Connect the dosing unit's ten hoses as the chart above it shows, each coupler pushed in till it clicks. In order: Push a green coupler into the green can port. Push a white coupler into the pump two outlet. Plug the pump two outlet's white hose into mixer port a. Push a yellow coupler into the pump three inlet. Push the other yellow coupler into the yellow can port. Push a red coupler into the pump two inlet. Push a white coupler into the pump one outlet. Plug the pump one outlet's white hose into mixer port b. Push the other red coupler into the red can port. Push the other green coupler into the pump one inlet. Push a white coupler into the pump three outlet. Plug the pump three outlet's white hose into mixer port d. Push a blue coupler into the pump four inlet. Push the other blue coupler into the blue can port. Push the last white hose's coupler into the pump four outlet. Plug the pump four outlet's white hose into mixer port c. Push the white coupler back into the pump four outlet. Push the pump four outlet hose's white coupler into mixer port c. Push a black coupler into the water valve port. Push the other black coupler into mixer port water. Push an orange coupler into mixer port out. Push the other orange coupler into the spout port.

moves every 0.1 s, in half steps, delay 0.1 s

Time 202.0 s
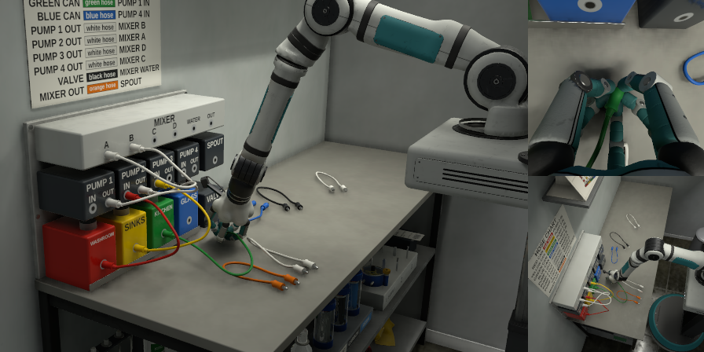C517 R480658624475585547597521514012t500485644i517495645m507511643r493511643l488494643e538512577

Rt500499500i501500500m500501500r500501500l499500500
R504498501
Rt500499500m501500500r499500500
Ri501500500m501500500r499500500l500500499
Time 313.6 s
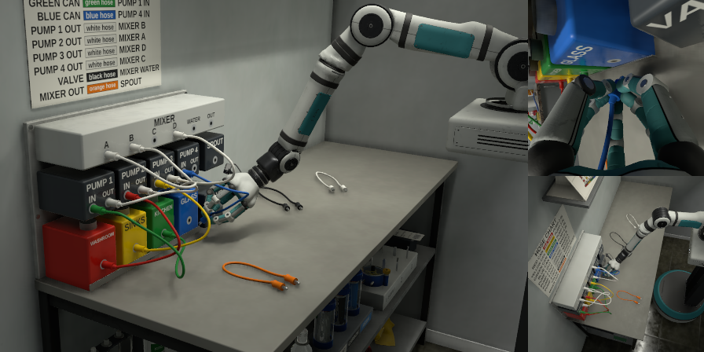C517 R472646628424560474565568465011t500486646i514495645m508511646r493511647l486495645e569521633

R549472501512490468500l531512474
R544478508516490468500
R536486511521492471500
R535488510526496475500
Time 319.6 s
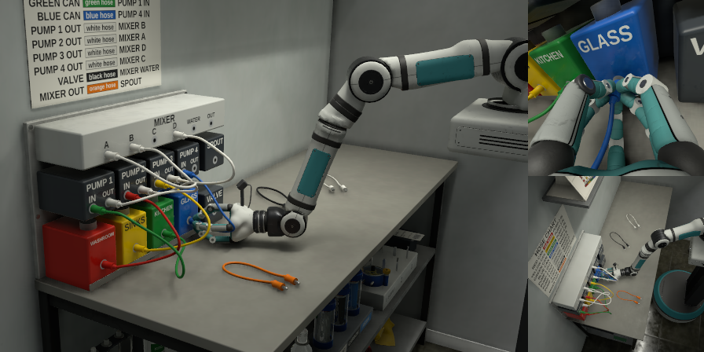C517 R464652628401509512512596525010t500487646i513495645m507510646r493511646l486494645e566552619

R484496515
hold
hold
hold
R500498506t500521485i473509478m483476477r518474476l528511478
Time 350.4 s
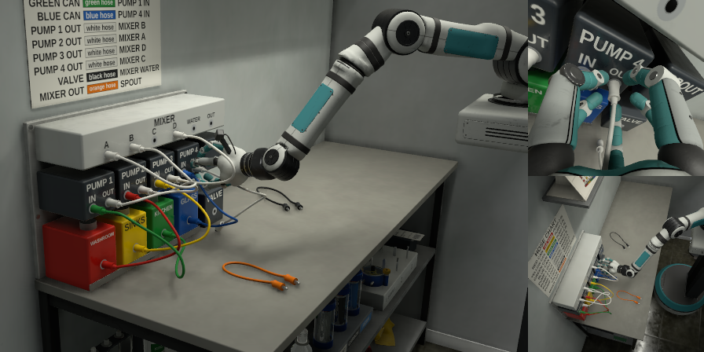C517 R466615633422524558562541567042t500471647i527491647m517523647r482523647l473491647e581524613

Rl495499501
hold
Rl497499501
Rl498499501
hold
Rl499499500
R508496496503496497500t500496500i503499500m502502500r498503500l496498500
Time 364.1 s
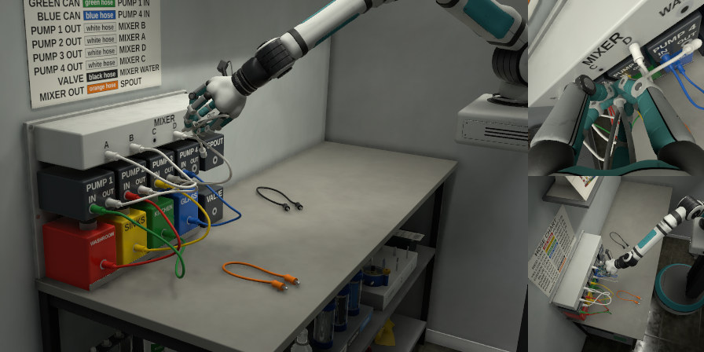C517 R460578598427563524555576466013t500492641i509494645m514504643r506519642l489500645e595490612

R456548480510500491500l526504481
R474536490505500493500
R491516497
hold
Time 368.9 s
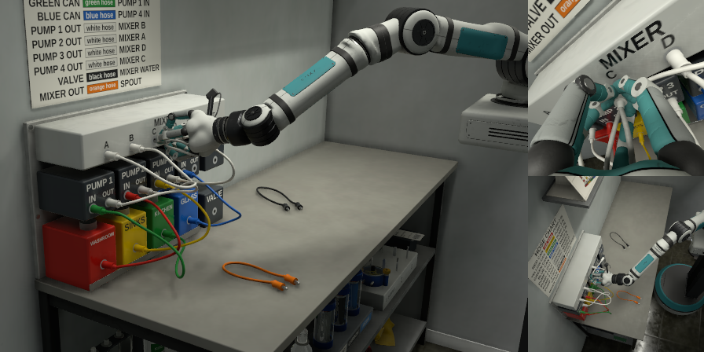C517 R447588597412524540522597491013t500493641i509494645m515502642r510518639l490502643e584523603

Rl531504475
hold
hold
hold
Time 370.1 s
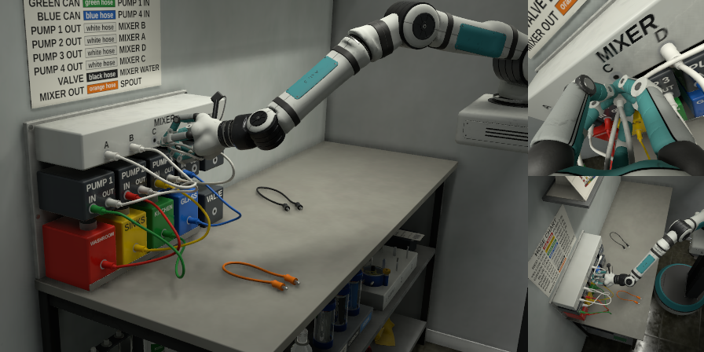C517 R449589596411523540521597491013t500492641i509493646m515503643r508519641l490500644e585519602

hold
Ri474513478
R504496499t500510493
hold
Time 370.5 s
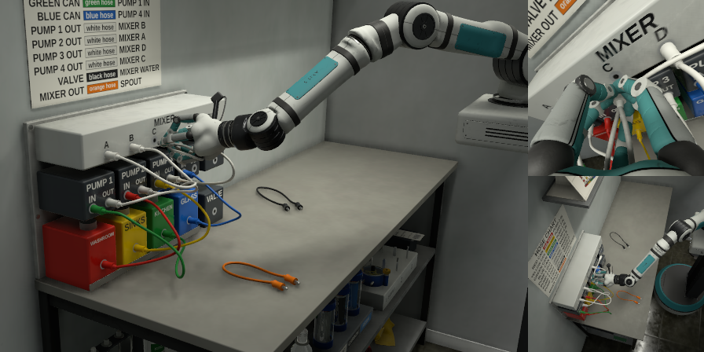C517 R449589596411523540521597491013t500492641i509493646m515503643r508519641l489500644e585519602

hold
Rr499472486
hold
Rl526504481
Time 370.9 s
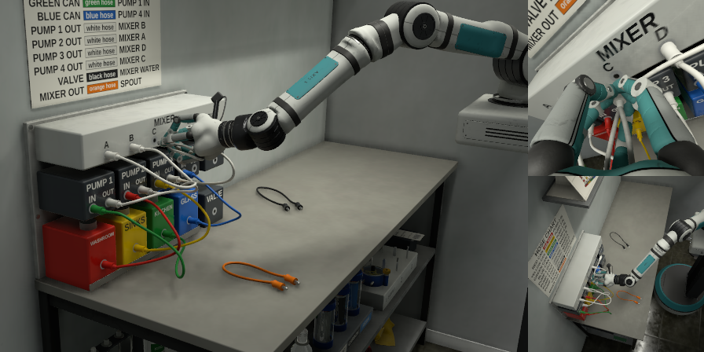C517 R449589595411523540521597491013t500492641i509493646m515503643r507519641l489500644e585519602

hold
Rt500514490i469514472m475484479r502468481l531505475
R504496501501500503500t500515489i468514470m475483477r503467479l532506473
hold
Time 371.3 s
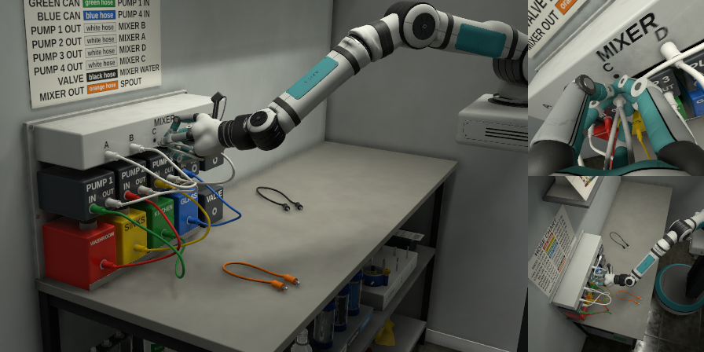C517 R449589595411522540521597491013t500492641i509493646m515503643r507519641l490500644e585519602

R501498503501500504500t500515489
R501498503501500504500
R501498503501500503500
R501496503503500503500
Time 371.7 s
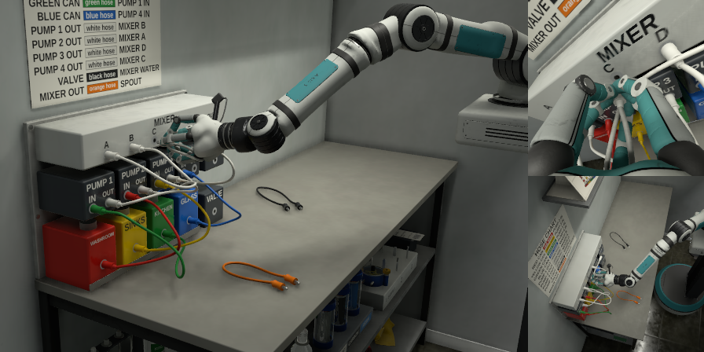C517 R449589595411520541518598492013t500492641i509493646m515503643r508519641l490500644e585520602

hold
R501498503501500504500
R501496503501500504500
R501496503501500504500
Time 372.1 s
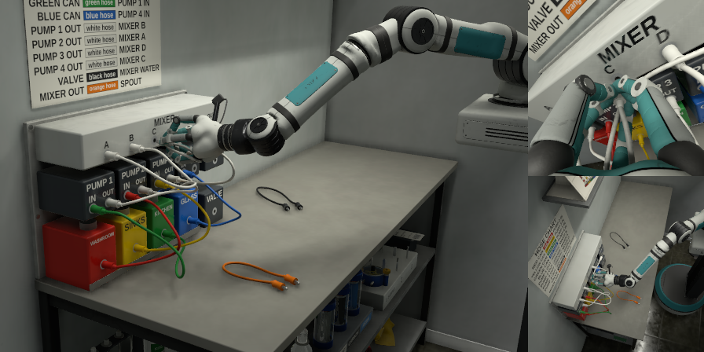C517 R449589596410517541516599494013t500492641i509493646m515502643r508519641l490500644e585522602

R501494503502500505500
R501498504
R496498505
R493498506
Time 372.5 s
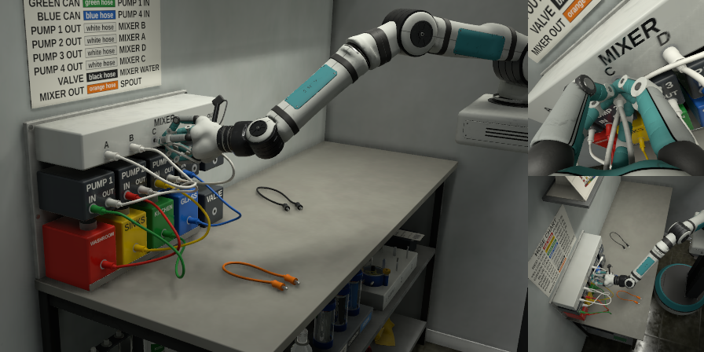C517 R448589596410514541513599495013t500492641i509493646m515502643r508519641l490500644e584523602

R496498505
R496496505
R493496506
R492496505m474483477
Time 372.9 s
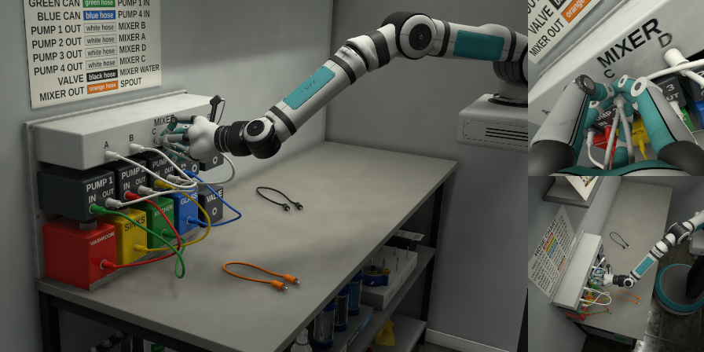C517 R446589597410515541514599495013t500492641i509493646m515502643r508519641l490500644e584525602

R491496507
R491496507
R488496509
R486496510
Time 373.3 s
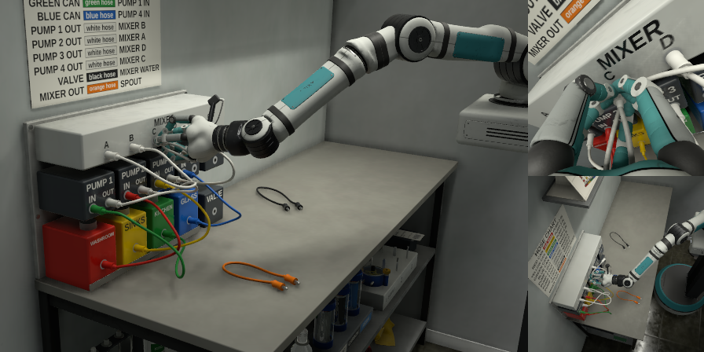C517 R445589597410515542514599495013t500492641i509493646m515502643r508519640l490500644e583526603

R483496511
R483496511
R486496510
R485496512
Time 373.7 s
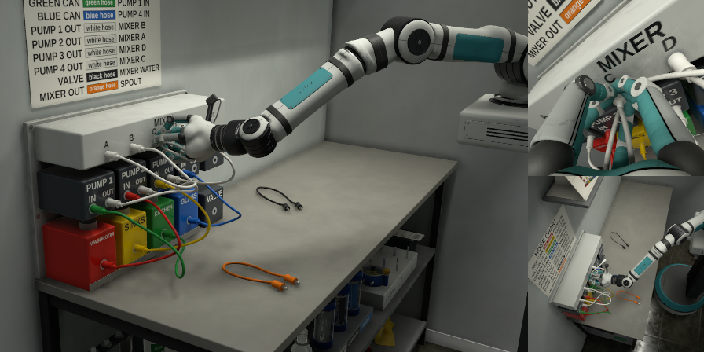C517 R444589598410515542514599495013t500492641i509493646m515502643r509519640l490500644e583528603

hold
hold
R499496504t500512492i471513475m479483480r503472483l528505478
R509496499t500500498i488507488m488494491r496482493l512500490
R511496500t500485504i509500499m500510501r485498503l492494500
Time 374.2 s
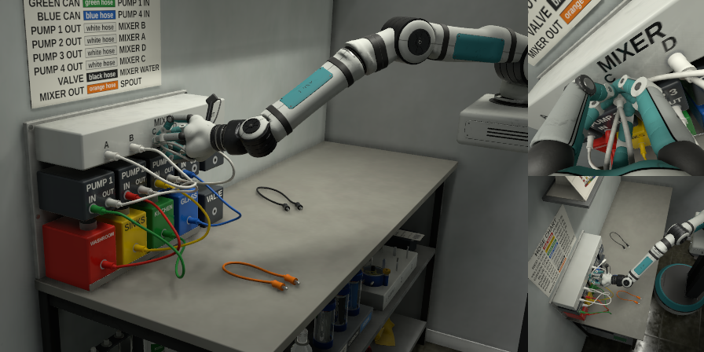C517 R444588598410515542514599495013t500492641i509493646m515502643r509519640l490500644e583527603

R511494500t500481505i517498501m506517504r479507506l484492502
Rt500483506m507520506r477509507l483492503
R506494496500500500500i511500502m508520506r479507506
Rm505519504r479502504l496498501
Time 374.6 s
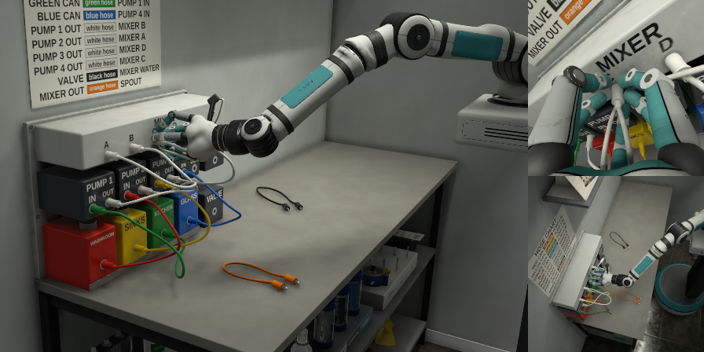C517 R445588598410515541514599495030t500475646i522491646m514513644r495524644l477493646e583525603

Rm504515503r482499502
Rr486498502l502501500
Rm499497500r493498501
Rm498492499r498498501
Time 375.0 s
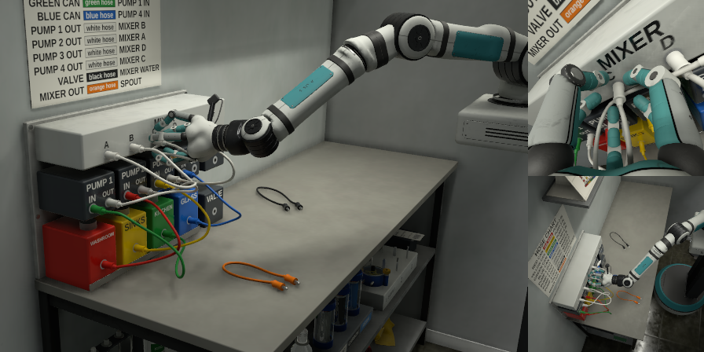C517 R445589598410515542514599495051t500472647i527492647m519531648r475525647l473491647e583525603

R504496501m498492499r501498500
Rr504498500
Rr506499500
Rr506499500
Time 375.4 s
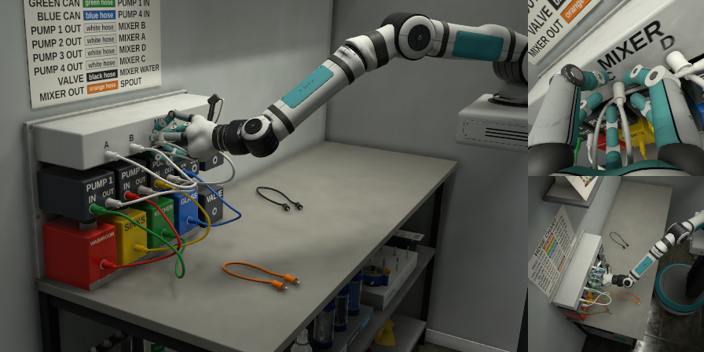C517 R445588597410515541514599495045t500472647i527492647m517524647r475523648l474491647e583525603

Rr506498499
Rr506498499
Rr506498499
Rr505498499
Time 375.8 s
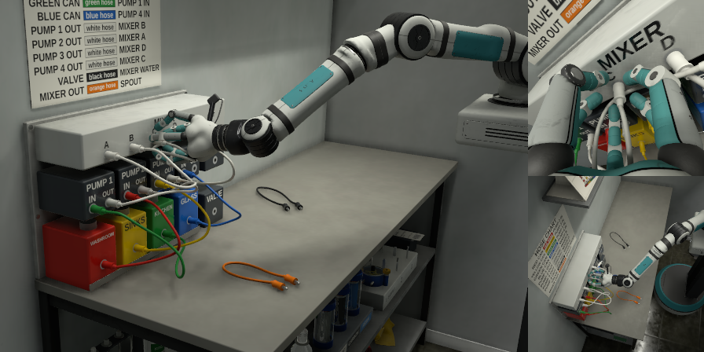C517 R445588598410515541514599495042t500472647i527492647m517523647r480524648l474491647e583525603

Rr505497499
Rr504497498
hold
hold
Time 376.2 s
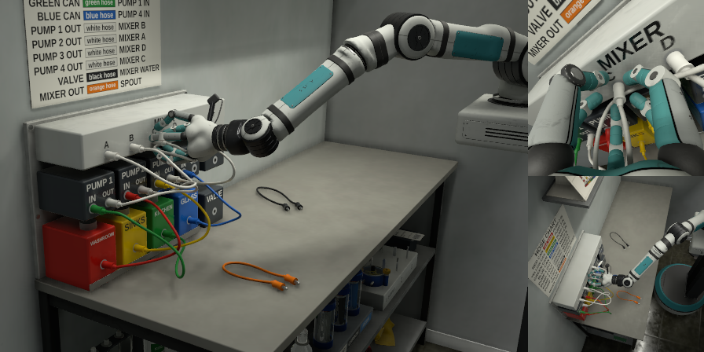C517 R445588598410515541514599495040t500472647i527492647m517523647r484523647l474491647e583525603

hold
R506496502498502499500t500502500i498500500m500499500r502497499l501500500
R506496502499502497500i499500500m499499500r500498500
R504494499499502497500t500505498i493502497m496495497r503494497l506502497
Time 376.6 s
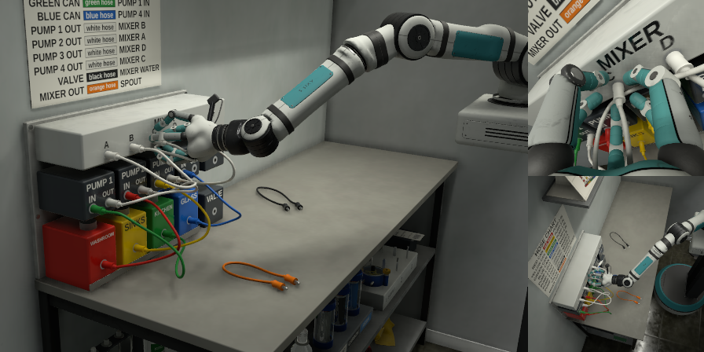C517 R445589598411516542515599494040t500472647i527492647m517523647r484523647l474491647e583525603

R504496499497502497500t500502500i498500500m499499500r501498500l501501500
R506496500497502497500t500501500i498500500m499499500r502498499l501501500
R506496500499502497500t500506498i493502497m496494497r506491496l507502497
R504496499499502496500t500500501i500500501m500500501r501498500l500500501
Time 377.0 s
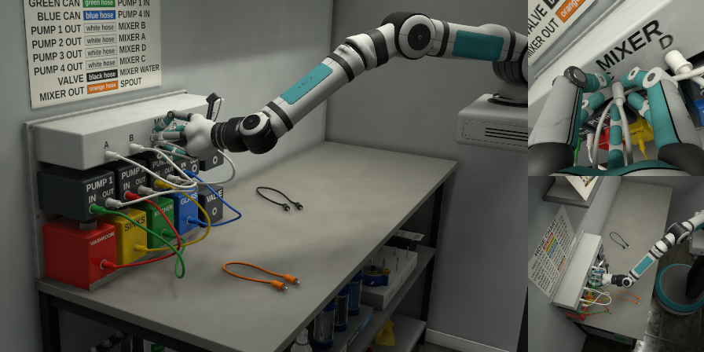C517 R445588598412519543517598492036t500476646i523492646m515521646r484522647l476492646e584525603

R504498501498502495500t500501500i499501500m500499500r502497499l501500500
R506496500497502497500t500497501i504499502m502502502r501500501l497499502
R506496500497502497500r501499500
R506494500497502497500
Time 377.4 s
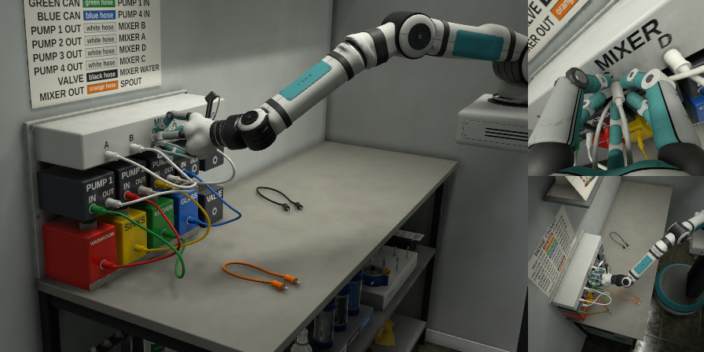C517 R446589598413522544520597491032t500477646i521493646m514519646r484521647l478493646e584524602

R506496502499502497500r502498499
R506498500499502496500
R506498500498502495500r503497499
R504494499497502497500
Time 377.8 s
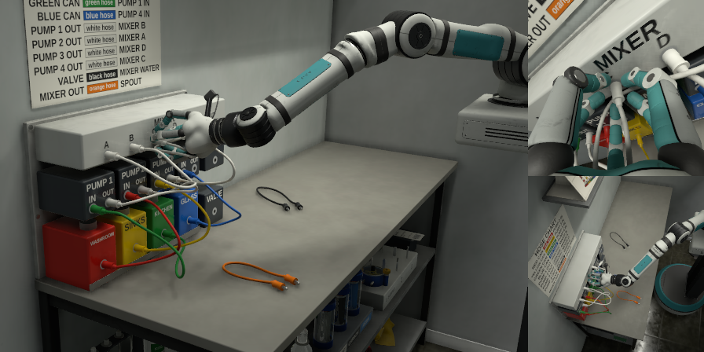C517 R446589598414526545523597489034t500476646i523492647m514520646r484521647l477493646e584524602

R506496500497502497500
R506496500497502497500
R506496500497500497500
R506496500497500497500r503497499
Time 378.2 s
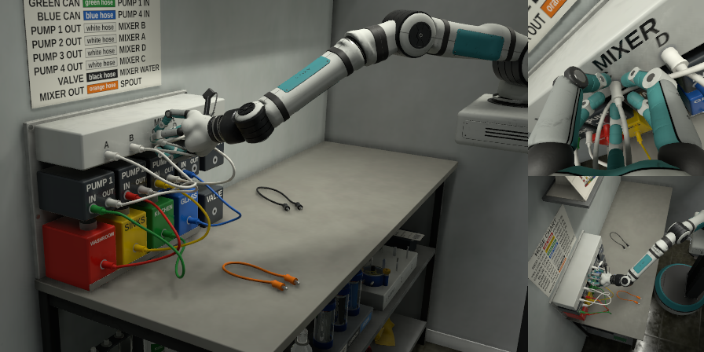C517 R446589598416529546526596487033t500476646i523492647m514520646r485520647l477493646e584524602

R506496502498502495500
R506496500498502495500
R506496500497502497500r503498499
R506496500497500497500
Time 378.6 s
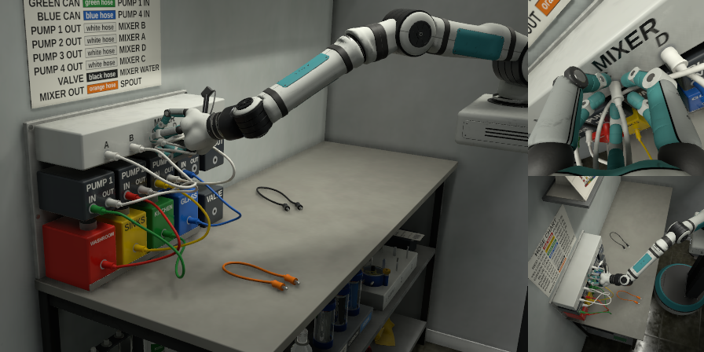C517 R446589598417533545529594485033t500476646i523492647m514520646r485520647l477493646e584523603

R506498500497500497500
R506496500497502497500
R506496500497502497500
R507496498497500497500r502498499
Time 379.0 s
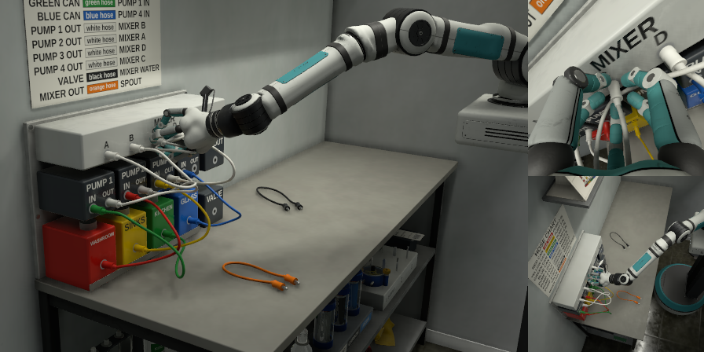C517 R446589598419536545532593482032t500476646i523492647m514520646r486519647l477493646e584523603

R506496500497500497500
R506496500
Rr501499499
hold
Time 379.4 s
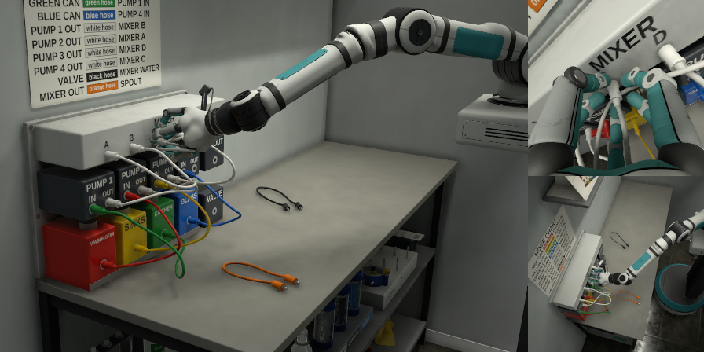C517 R446589598420539545534592481032t500476646i523492647m514520646r487519646l477493646e584522603

Rt500503500i497501500m498498500r502497500l503501500
Rt500505500i495502500m497496500l505501500
hold
Rt500505500i495502500m497496500r503496500l505502500
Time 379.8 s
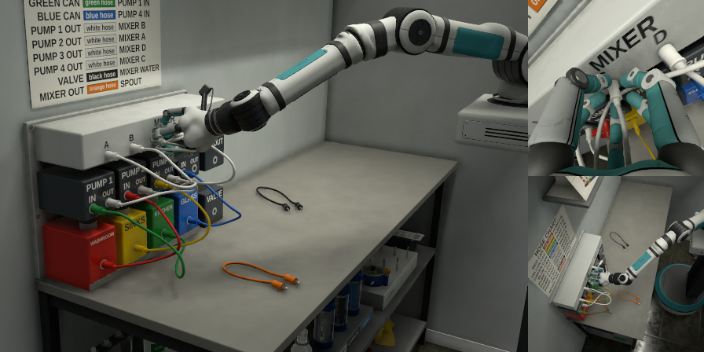C517 R446589598420539545534592481028t500478647i521493647m513518647r487518647l479493647e584522603

Rt500505500i495502500m497496500r503495500l505502500
Rt500505500i495501500m497496500r503495500l505502500
Rt500505500i494502500m497496500r504494499l505502500
Rt500500499i494502500m497496500r504494499l500500499
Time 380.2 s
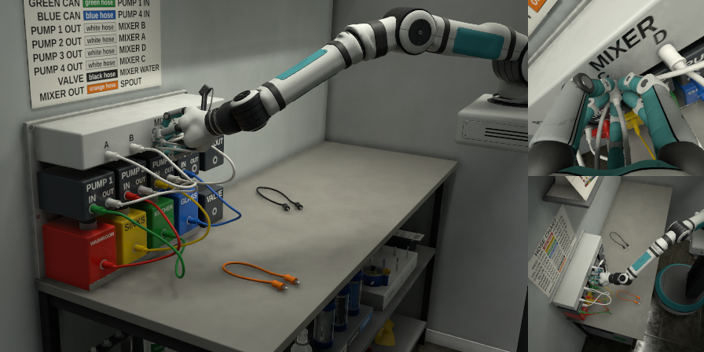C517 R446589598420539545534592481019t500484647i516495647m510513647r488516648l484495647e584522603

Rt500499500i494502500m499499500r505493499
Rt500502499i497501498m498497498r503496497l504501498
Rt500509497i490503494m494491494r508490493l513504495
Rt500514493i483506488m489485489r512483487l520507489
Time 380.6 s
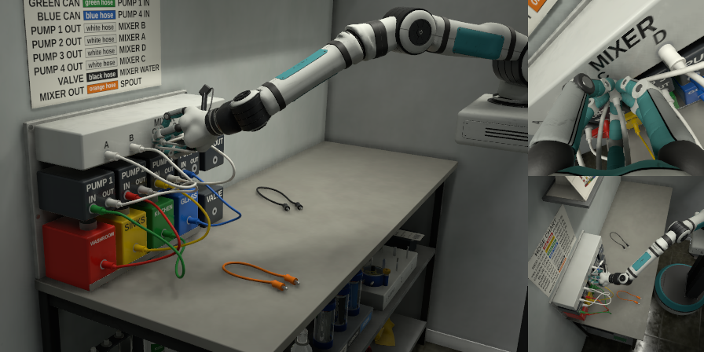C517 R446589598420539545534592481016t500484647i512496648m509512647r489514649l484495647e584522603

Rt500516490i479507484m487482485r515479484l524508485
Ri479507485
Rm487482486
Rt500515492
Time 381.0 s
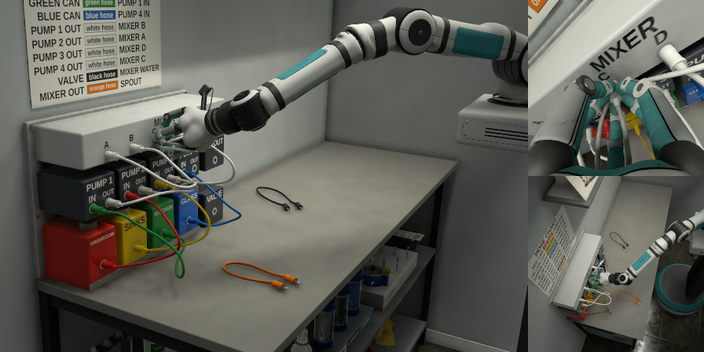C517 R446589598419539545533592481013t500487646i511497646m508511646r490514648l486496647e584522603

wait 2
R517498495t500521486i471509477m482475478r520473476l531510477
R525498490t500525482i466510471m479471471r523468470l536511470
R530496488t500526481i466511470m478471470r523468469l536511469
R532494488501500498500
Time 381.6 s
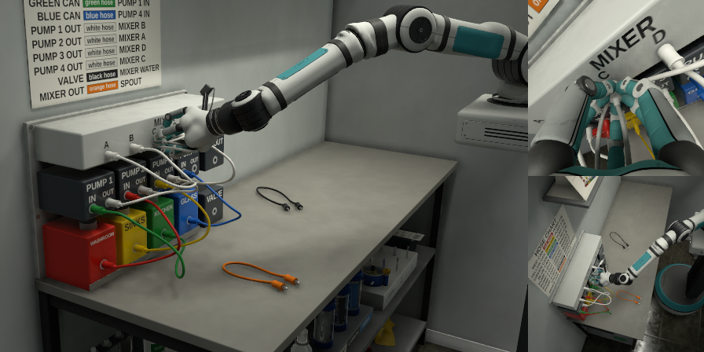C517 R447589597419538545533592481012t500488646i510497646m508510646r491514647l486496647e584520603

R528478493
R529462498
R532448499
R536442500
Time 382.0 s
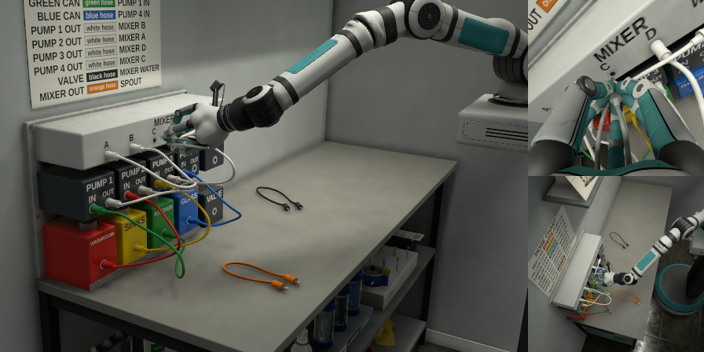C517 R453585595420539545534592481011t500488646i510497646m508511646r491514647l486496647e587512601

R539440504
R543442511
R551446523
R560450535
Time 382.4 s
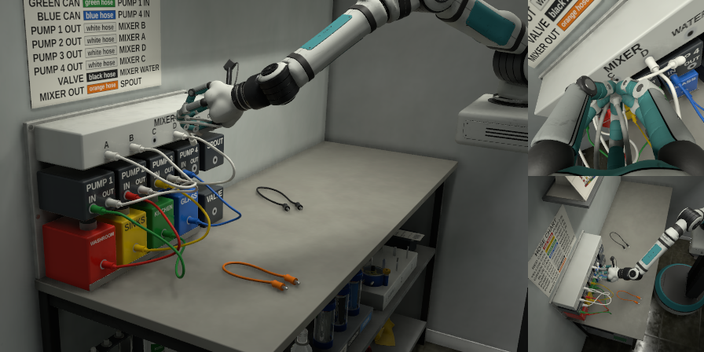C517 R461573595419539545534592481011t500488646i510497646m508511646r491514647l486496647e594497603

R566458546
R566464552
R567474556503502499500
R566484558
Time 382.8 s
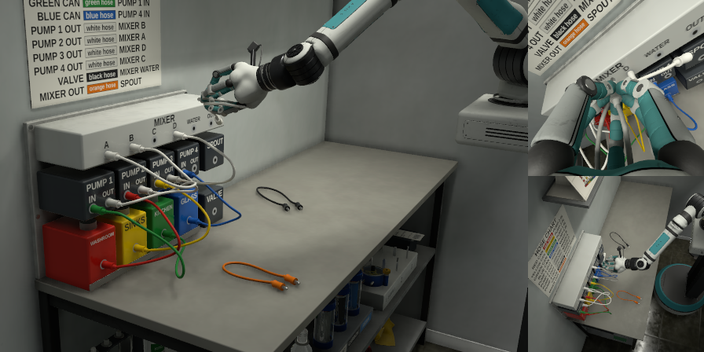C517 R475564604419539545534592481011t500488646i510497646m508511646r491514647l486496647e604481609

R565494562502500501500
R562504563
R560514564
R557522566502502501500
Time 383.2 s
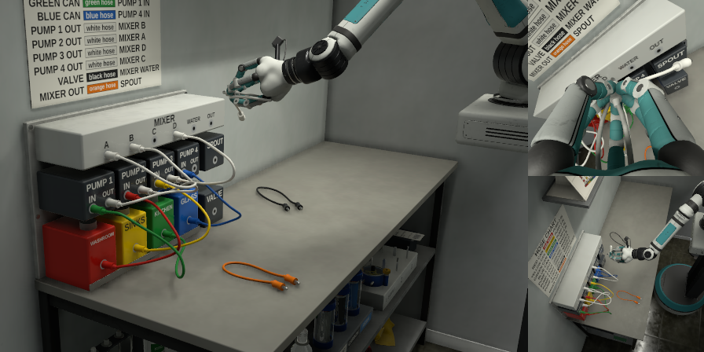C517 R489562617419538545534592482011t500488646i510497646m508511646r491514647l486496647e612471615

R555526565
R555528565500500500500
R553526564
R553526560498502499500
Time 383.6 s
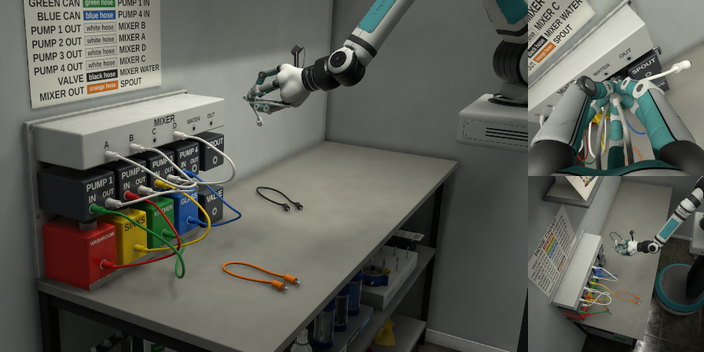C517 R500568631419538545533593483011t500488646i510498646m508511646r491513647l486496647e616467621

R542520547
R531514537498502499500
R518506520
hold
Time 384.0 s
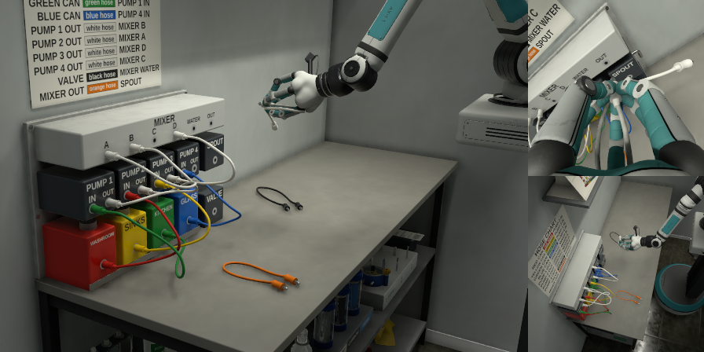C517 R509573642420539545534592481011t500488646i510498646m508511646r491513647l486496647e617466625

hold
R502498501
hold
hold
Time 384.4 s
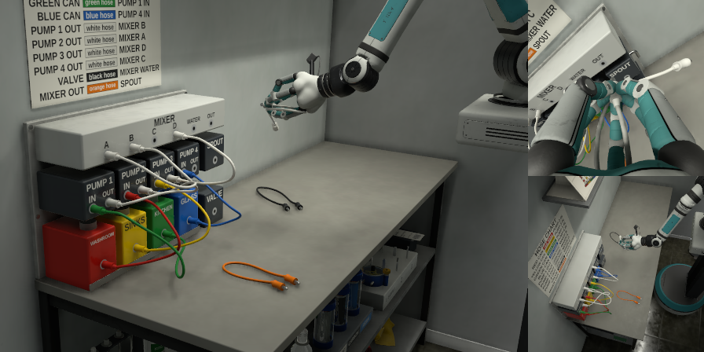C517 R510574643420539545534592481011t500488646i510498646m508511646r491513647l486496647e618466625

hold
R501498503
hold
hold
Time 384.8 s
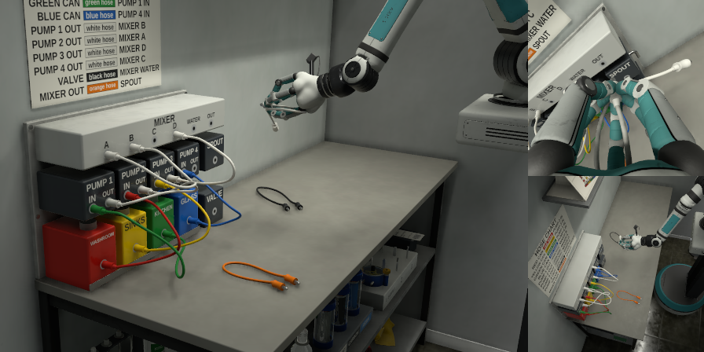C517 R510574643420539546534592481011t500488646i510498646m508511646r491513647l486496647e617466625

hold
hold
hold
hold
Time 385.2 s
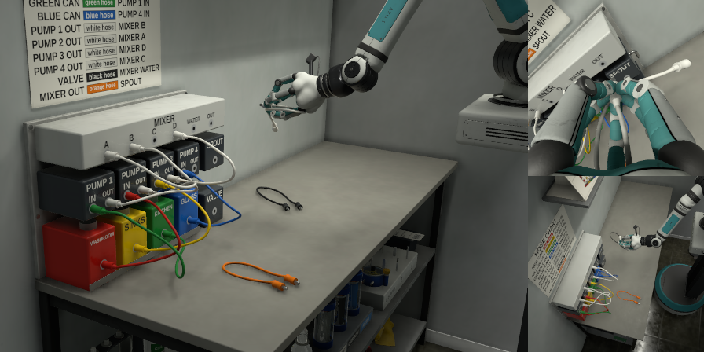C517 R510574643420539546534592481011t500488646i510498646m508511646r491513647l486496647e617466625

hold
hold
R504498499506502496500
R504500499512504490500
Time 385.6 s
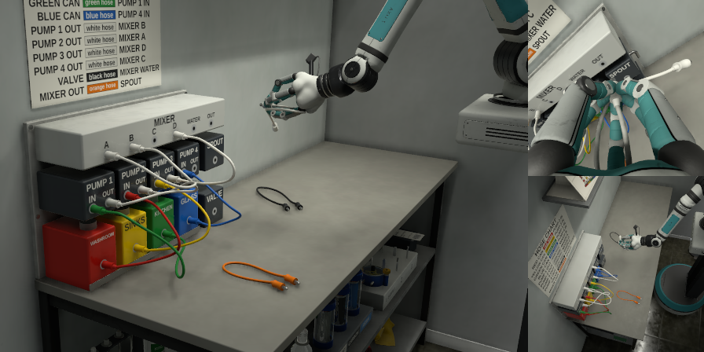C517 R510574643420539546534592481011t500488646i510498646m508511646r491513647l486496647e617466625

R504500499518508481500
R506502502520510473500
R504502501521512467500
R504502501518512462500
